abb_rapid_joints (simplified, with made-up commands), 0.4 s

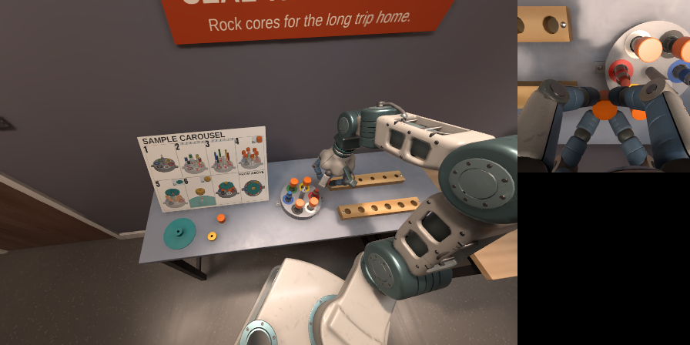R joints 10 -52 4 122 1 54 -40, 452 182 126, 1 0 -100, 13 99 0, 23, tips 0 -20 157, 21 0 156, 0 22 157, -20 0 156. Torso joints 553. Base. Head 31 55. Camera 1 200 714, 49 29 -82, 51 -86 0
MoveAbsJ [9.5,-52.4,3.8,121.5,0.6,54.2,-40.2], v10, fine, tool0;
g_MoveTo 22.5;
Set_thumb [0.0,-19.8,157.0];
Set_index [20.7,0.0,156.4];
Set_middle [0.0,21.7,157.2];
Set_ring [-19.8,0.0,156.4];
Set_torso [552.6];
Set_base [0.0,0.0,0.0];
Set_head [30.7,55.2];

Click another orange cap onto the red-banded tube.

MoveAbsJ [7.3,-55.1,1.9,125.8,0.0,52.3,-34.9], v100, fine, tool0;
g_MoveTo 7.9;
Set_thumb [0.0,4.7,142.7];
Set_index [-12.0,0.0,134.6];
Set_middle [0.0,-15.0,133.7];
Set_ring [13.0,0.0,134.6];
